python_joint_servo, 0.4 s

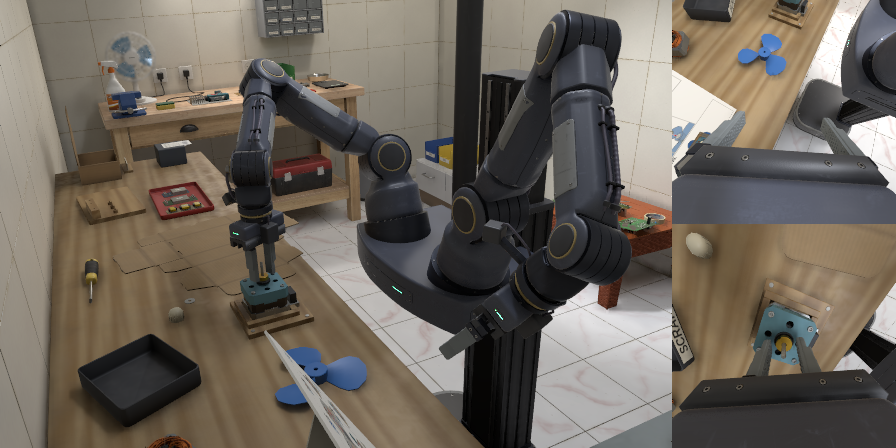R joints 9 49 47 102 -57 68 -51, 436 -52 105, 0 0 -100, -90 -44 0, 35. L joints 90 10 30 104 16 78 -137, 262 426 178, 22 -61 -76, -94 -34 0, 110. Torso joints 500. Base. Camera 706 988 640, -36 -85 -38, -91 41 -5
right.servo_j([0.159, 0.853, 0.819, 1.783, -0.994, 1.182, -0.890])
right.gripper.move(0.035)
left.servo_j([1.566, 0.170, 0.515, 1.812, 0.276, 1.355, -2.397])
left.gripper.move(0.110)
torso.move(0.500)
base.move(0.000, 0.000, 0.000)

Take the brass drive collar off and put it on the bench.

right.servo_j([0.157, 0.861, 0.811, 1.785, -1.003, 1.173, -0.885])
right.gripper.move(0.028)
